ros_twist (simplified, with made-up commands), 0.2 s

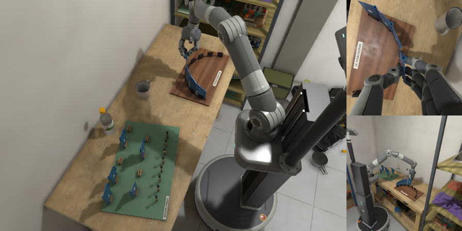R 468 -510 199, 13 16 -98, 99 0 13, 0, tips 0 -11 175, 30 6 178, 0 8 178, -30 9 177. Base. Camera 361 697 1338, 9 -55 -83, -99 -15 0

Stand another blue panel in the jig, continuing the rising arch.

twist: {linear: {x: -0.001, y: 0.007, z: -0.045}, angular: {x: 0.00, y: 0.00, z: -0.02}}
gripper: {position: 0.000}
thumb: {thumb_x: 0.000, thumb_y: 0.000, thumb_z: 0.000}
index: {index_x: 0.000, index_y: 0.000, index_z: 0.000}
middle: {middle_x: 0.000, middle_y: 0.000, middle_z: 0.000}
ring: {ring_x: 0.000, ring_y: 0.000, ring_z: 0.000}
cmd_vel: {linear: {x: 0.000, y: 0.000}, angular: {z: 0.00}}
